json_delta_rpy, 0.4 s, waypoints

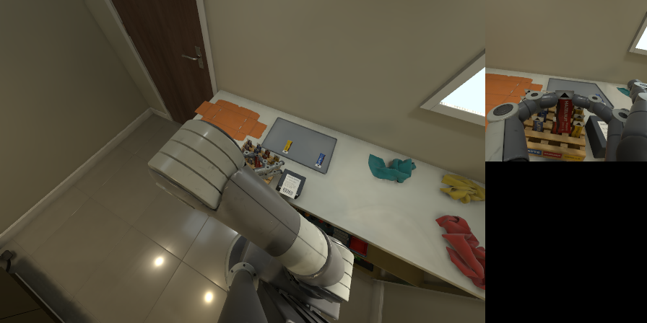R 378 280 1035, 98 -17 -11, -16 -98 13, 23, tips 0 -26 158, 30 113 165, 0 20 160, -30 115 165. Base. Camera 1 184 1658, 45 21 -87, 41 -91 0

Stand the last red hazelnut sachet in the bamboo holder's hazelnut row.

{"arm": {"position": {"x": -10.3, "y": 14.3, "z": -67.8}, "rotation": {"roll": -1.8, "pitch": -5.7, "yaw": -6.4}, "grip": 0.05, "thumb": {"thumb_x": 0.0, "thumb_y": 1.0, "thumb_z": -0.7}, "index": {"index_x": 0.0, "index_y": 0.8, "index_z": 0.1}, "middle": {"middle_x": 0.0, "middle_y": -2.6, "middle_z": -1.0}, "ring": {"ring_x": 0.0, "ring_y": 3.9, "ring_z": -2.8}}}
